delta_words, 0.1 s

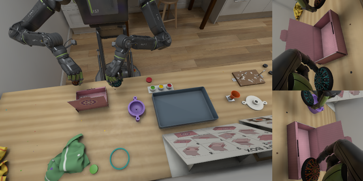R -334 630 435, -20 93 -33, 86 0 -52, 29, tips 16 16 124, 16 75 125, 6 45 63, -10 43 56, -22 42 51. L -109 648 440, 21 93 -30, 81 0 58, 30, tips 15 -17 124, 15 -78 125, 6 -45 63, -10 -43 56, -22 -42 51. Base. Camera 749, 0 86 51, 100 0 0

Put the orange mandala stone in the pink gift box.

R away 1 close 15t502532492i503469491m500500500r500500500l500500500 L up 1 away 1 tipaway 0 close 15t502469492i504531492m500500500r500500500l501501501 B509451499
